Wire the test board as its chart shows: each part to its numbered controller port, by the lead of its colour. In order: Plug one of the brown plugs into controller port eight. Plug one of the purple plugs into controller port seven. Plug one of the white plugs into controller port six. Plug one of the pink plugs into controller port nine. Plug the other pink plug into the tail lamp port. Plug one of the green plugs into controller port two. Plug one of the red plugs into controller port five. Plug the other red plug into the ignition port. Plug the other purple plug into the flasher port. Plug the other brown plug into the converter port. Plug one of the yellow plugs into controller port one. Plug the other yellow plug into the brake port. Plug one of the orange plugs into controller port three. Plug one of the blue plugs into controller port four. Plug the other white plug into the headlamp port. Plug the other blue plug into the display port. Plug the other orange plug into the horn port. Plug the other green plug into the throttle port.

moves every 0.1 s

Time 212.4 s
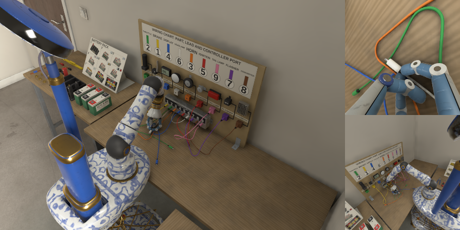C542 R465806560481587455534549580014t500528602i509500633m491501633e472697528

hold
R500488499
R500474499
R500459500
R500449500
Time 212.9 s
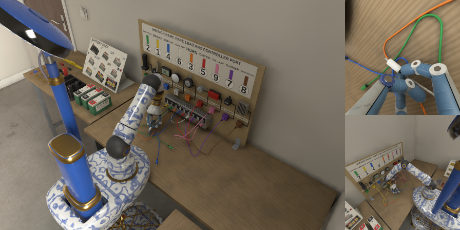C542 R465796560481588456535548581015t500529603i509500633m491501633e470690524

R500443500500499500500
R500445500500496501500
R501461501500485504500e497488490
R503478501501472506500e500497497
R504489502500465507500
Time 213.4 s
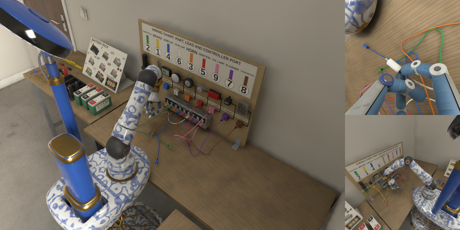C542 R465774560485588455521548586015t500529603i509501633m491501633e467680517

R504492502500463508500
R504494503499463508500
R504494504498463508500
R503494505497464507500
R504494505496464507500
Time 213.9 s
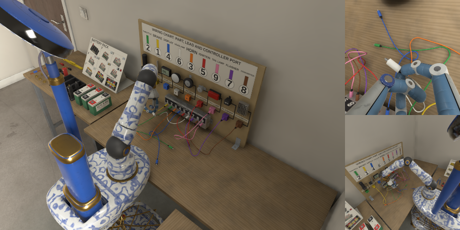C542 R468770561507587451451546574015t500529603i509501633m491501633e466681519

R504495505496464506500
R504495505495464506500
R503496505494464505500
R503496506493463504500
R503496507493463503500e498499501
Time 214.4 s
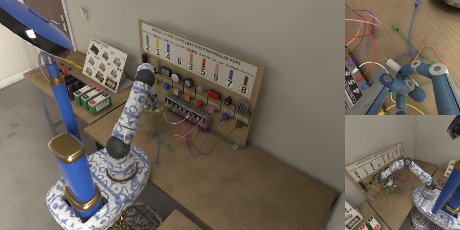C542 R471767564529584455413543523015t500529603i509501633m491501633e464681520

R503496507493464502500
R503497507492464501500
R502497507492464500500
R502497507492464499500
R502497507493464498500
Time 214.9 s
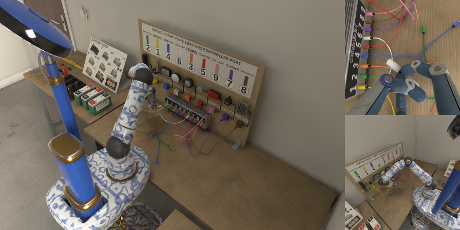C542 R474766569553579471418539458015t500529603i509501633m491501633e462679518

R502497507493464497500
R503497509493465497500e500490489
R509496515495471497500e503495492
R516495523497478497500e506500497
R525497533498488498500
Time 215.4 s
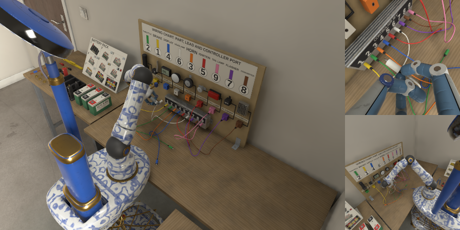C542 R478764577567574496456536418015t500529603i509501633m492501633e462676514

R533499539
R534503536501499500500
R530504528
R522504519
R514504512
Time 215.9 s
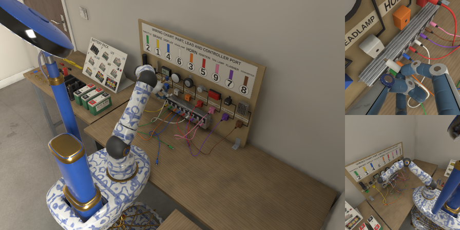C542 R494765592567574498459535415015t500529603i509501633m492501633e467685521

R507502505
hold
hold
hold
hold
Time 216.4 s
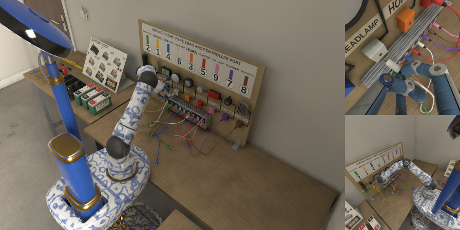C542 R495765594567574499459536416015t500529603i509501633m492501633e467685522

R503500502500501500500
R506501505
R506501506499501500500
R504500505
R503500504
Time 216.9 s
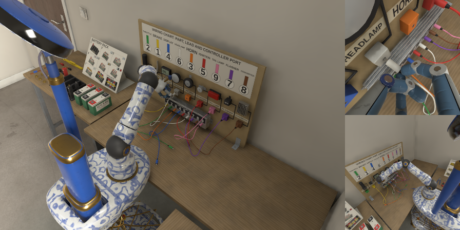C542 R498766596567574497458535416015t500529603i509501633m492501633e468688524

R503500504
R503500503
hold
hold
R501497503501499500500
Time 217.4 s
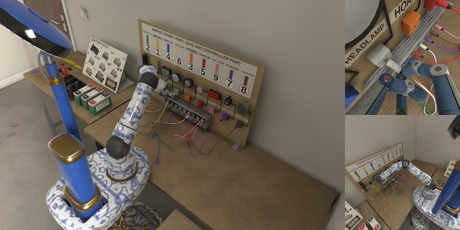C542 R498766596567574497458535416015t500529603i509502634m492502634e468688524

R500495504502498499500
R502495506503498498500
R505497507503497497500
R507498508503497497500
R508499509503497498500
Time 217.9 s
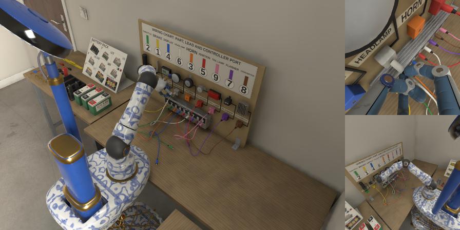C542 R499764599570571503463540416018t500529603i509507635m492507635e467687524

Rt500499499
hold
hold
R500498500t500494509i495495497m504495497e502500499
R494495495501501499500t500468529i500497497m499497497e500496496
R484488488501505500500t500458529i506501496m494501496
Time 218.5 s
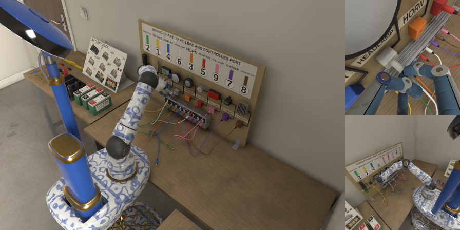C542 R499763599570571504464541416011t500520613i509505635m491505635e468686523

R475479480502512502500t500465520i509504496m491504496
R475467474505523504500t500477510i507505498m493505498
R480460468507534505500t500489504i503503501m497503501
R487476454509542504500
R494501443509545503500t500498499
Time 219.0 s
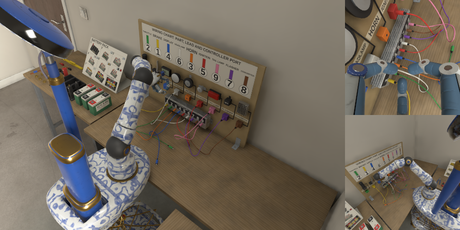C542 R487749583563575482429546446022t500481634i517509632m483509632e462678518

R500518439510546502500e511491484
R501524441510547500500e514493484
R501527444510547498500
R500529446510547497500
R499529446509547495500
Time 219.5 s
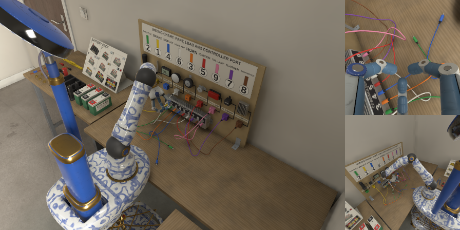C542 R486762552538581456417551523022t500481633i517509633m483509633e467673508

R499530446508548494500
R499533446507548493500
R498535445506547491500
R497538445503545491500
R497539447502542491500
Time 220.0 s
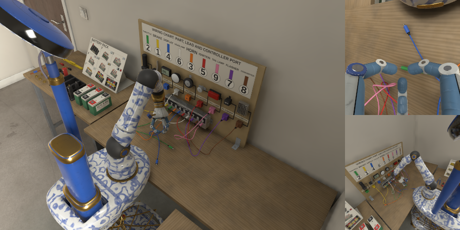C542 R484778527511583446465554577022t500481633i516509633m483509633e470670501

R498537457501533493500
R498533467500524495500
R499525480500513497500
R500517491
R500509497
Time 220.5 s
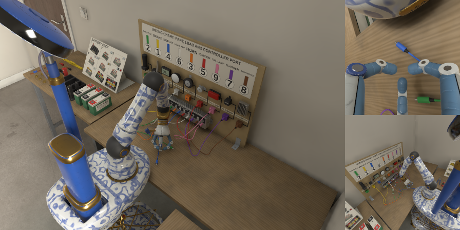C542 R482796509495583445508555583022t500481633i516509633m483509633e476674502

R500503499500500500500
hold
hold
Rt500505504
Rt500512505
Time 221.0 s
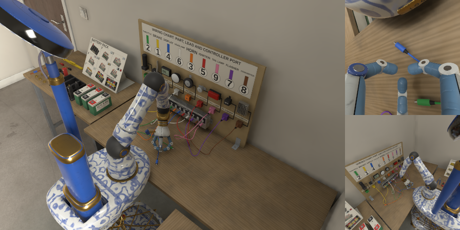C542 R482796508495583445508555583021t500483635i516509633m483509633e476674502

Rt500518497
Rt500524485
Rt500523484
Rt500521482
Rt500518481
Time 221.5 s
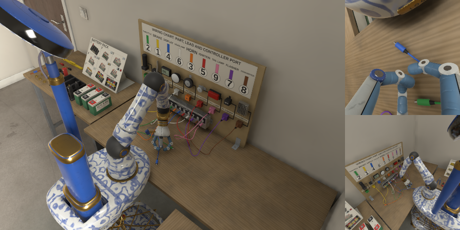C542 R482796508495583445508555583020t500517617i516509633m483509633e476674502

Rt500515482
Rt500509488
hold
hold
R495505491e503501497
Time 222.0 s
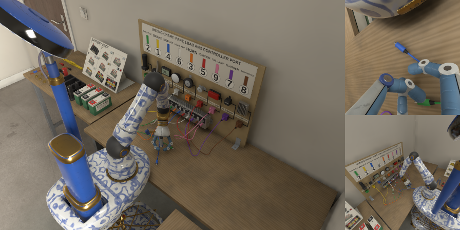C542 R482797508495583445508555583028t500528602i516509633m483509633e476674502

R489511482
R486514478501499500500
R486513480
R491512487
R497512495
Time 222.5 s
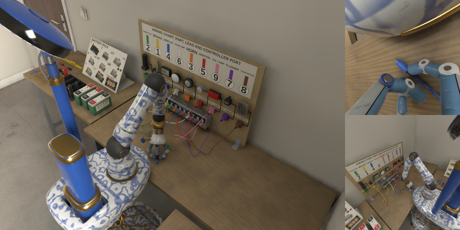C542 R476804499495584446508554584028t500528602i516509633m483509633e477675502

R500510500t500500499
R500506501
R500503500
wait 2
Rt500500501
hold
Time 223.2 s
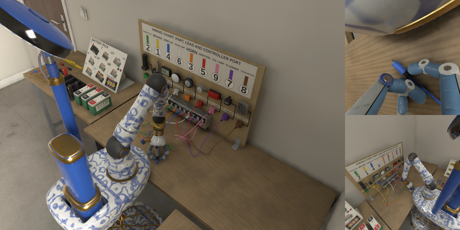C542 R476806499495584446508554584028t500528602i516509633m483509633e478678504

Rt500500501
Ri491495502m509495502
Ri490495500m510495500
Rt500500499i489494497m511494497
Rt500500498i488493493m513493493
Ri487493492m513493491
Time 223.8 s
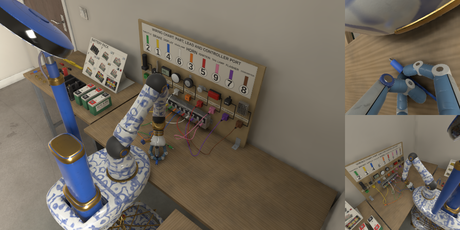C542 R476806499495584446508554584017t500528602i509505634m491504634e478678504

Ri487494492m513495491
Rt500500501i487497492m513497491
Ri487499492
Rt500500502m514499492
hold
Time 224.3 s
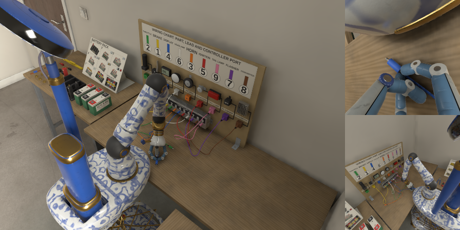C542 R476806499495584446508554584015t500529602i509500633m491500633e478678504

hold
R499489502
R499477506500499500500
R498466516500491500500
R498460528500483500500
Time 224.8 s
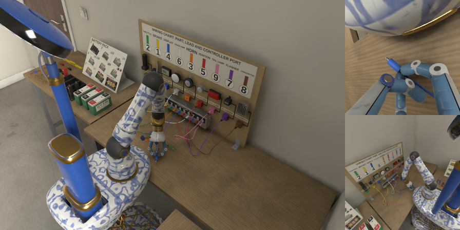C542 R476798503498584446503554584015t500528603i509500633m491500633e473672501

R496460538500475500500
R496465543501470501500
R496470547500467501500
R496473549500465500500
R495476549501463500500
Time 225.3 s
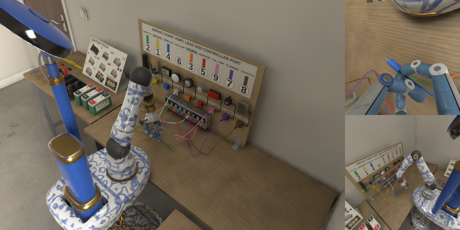C542 R475780525525585453460553575015t500529602i509500633m491500633e462666500

R495478548501463500500
R496481547501463500500e494499504
R496483547501463501500
R496483547501464501500
R495483547501463501500
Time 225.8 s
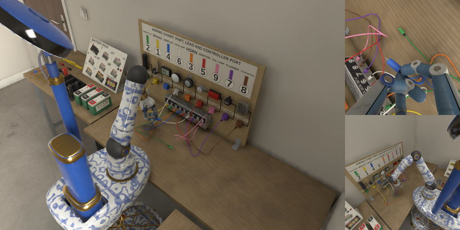C542 R474770551547586479421551534015t500528602i509500633m491500633e458665502

R494484548501463501500
R494484548501463501500
R494484550501463500500
R494484552501463501500
R493485553500464501500
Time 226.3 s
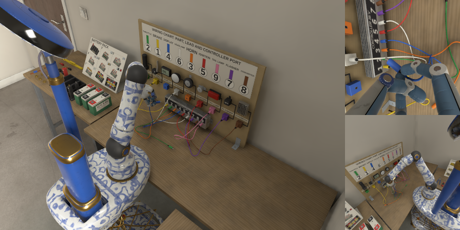C542 R471761578548587512416550478015t500529602i509500633m492500633e458666502

R494487554500465501500
R498498551501467501500
R505511545501470501500e525520514
R513516537501478501500
R518515530501486501500
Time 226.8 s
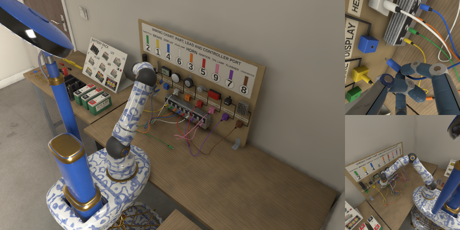C542 R472762603534588533438548437015t500528602i509500633m492500633e468675510

R516511520502493500500
R512507513
R506503506
R502502502
hold
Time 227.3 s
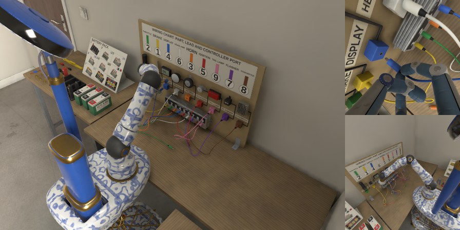C542 R477765609532587536442549434015t500529602i509500633m492500633e472679513

hold
hold
hold
R503497503496500504500
R506496507493500506500
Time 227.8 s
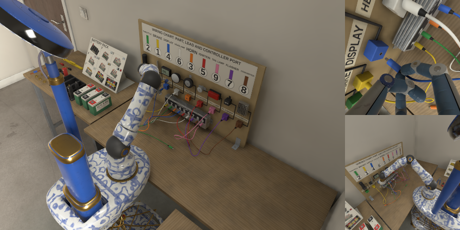C542 R478765609531589535441546433015t500528602i509500633m492500633e473680513

R507497508495500505500
R505499506
R503499504
R503499503
hold
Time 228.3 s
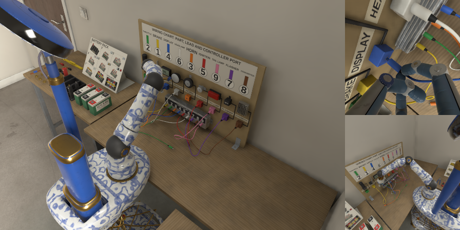C542 R480764612526591531439540431015t500529602i509501634m492501634e475684516

R502500501
hold
hold
R502501502
R503501503501500499500
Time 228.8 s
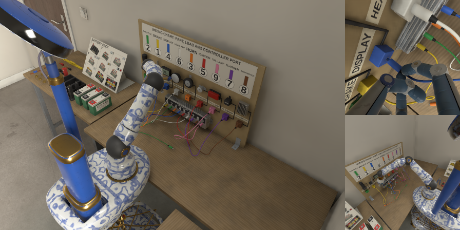C542 R480764612526591531439541431015t500528603i509502634m492502634e475684516

R505501505503500498500
R506500507503500497500
R508499508503500497500
R509499509503500498500
R508500508i487492490m513493490
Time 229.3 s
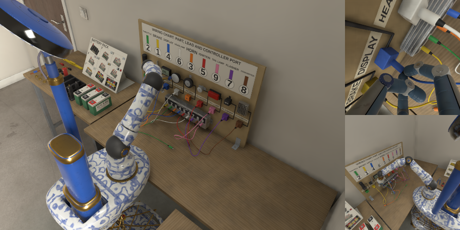C542 R482764614530589534441546433017t500529602i509506635m492506635e474684516

R505500505501500499500i486493490
hold
Rt500500498
hold
hold
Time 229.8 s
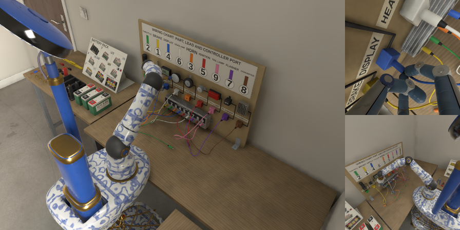C542 R482764614530589535442546433018t500528601i510508635m492507635e474684516

R501499500t500481521i497496497m501496497
R497496494t500459532i502498497m496499497
R489491485t500457527i508502496m490503496
R479486476500499500500t500470513i509504497m490505496
R468485471499494501500t500485504i505504499m495504499e493477476
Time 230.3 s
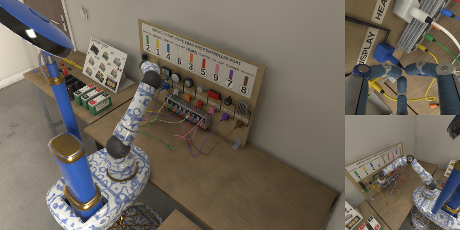C542 R478760609531588536442547433016t500486631i515507631m485508631e472678511

R459489470498486501500i502502501m499502501e495479474
R451503475498477501500t500498501
R445518482497471501500m501500501
R444528487496467502500
R444531488496465502500
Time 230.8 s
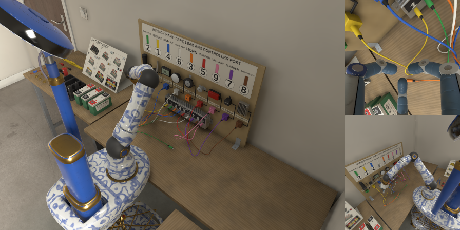C542 R451764599513590542474544414023t500481633i517509632m483510632e470673505

R444532487496464501500
R445532488496466501500
R454531490497472501500
R465527492498479501500
R479522495499486501500e506518515
